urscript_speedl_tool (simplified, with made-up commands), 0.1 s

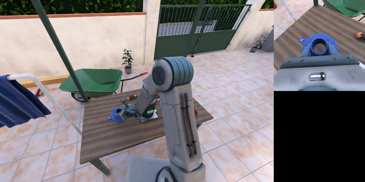R -137 633 452, -64 65 41, 53 -1 85, 52. Base. Head 7 42. Camera 750, 0 67 74, 100 0 0

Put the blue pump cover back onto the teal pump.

speedl(in_tool([0.107, 0.007, -0.218, -0.06, 0.00, 0.04]), a=5)
rq_move(158)
set_base([0.000, 0.000, 0.00])
set_head([0.00, 0.00])
